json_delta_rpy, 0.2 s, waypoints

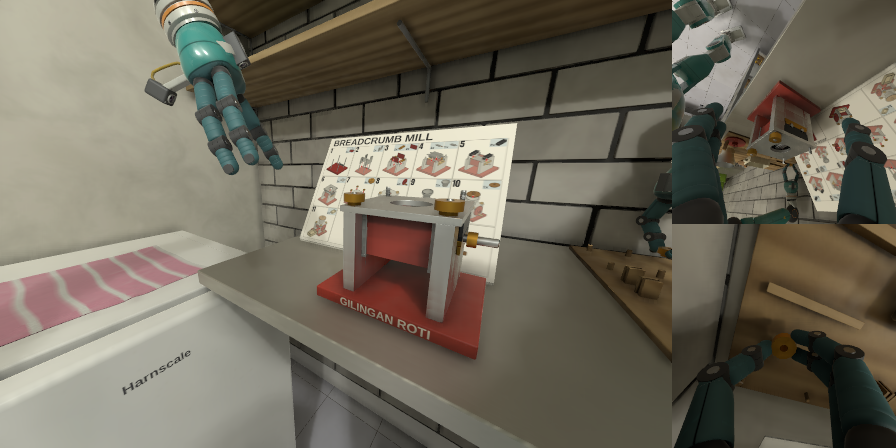R 348 -732 44, -2 2 -100, -86 50 2, 18, tips 0 -20 145, 12 15 146, -12 15 146. L 515 -44 197, -14 -40 -91, 94 -34 0, 126, tips 0 75 146, 12 -74 146, -12 -74 147. Base. Head -20 14. Camera 196 -32 184, 91 -33 -24, -34 -94 0

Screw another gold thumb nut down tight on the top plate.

{"right": {"position": {"x": 5.5, "y": 28.6, "z": 15.9}, "rotation": {"roll": 0.0, "pitch": 0.0, "yaw": 12.3}, "grip": 0.02, "thumb": {"thumb_x": 0.0, "thumb_y": 9.6, "thumb_z": -3.3}, "index": {"index_x": 0.0, "index_y": -7.2, "index_z": -2.1}, "middle": {"middle_x": 0.0, "middle_y": -7.6, "middle_z": -2.5}}, "left": {"position": {"x": 0.3, "y": 0.3, "z": -0.4}, "thumb": {"thumb_x": 0.0, "thumb_y": 0.0, "thumb_z": -0.2}, "index": {"index_x": 0.0, "index_y": -0.1, "index_z": -0.1}, "middle": {"middle_x": 0.0, "middle_y": -0.1, "middle_z": -0.4}}}
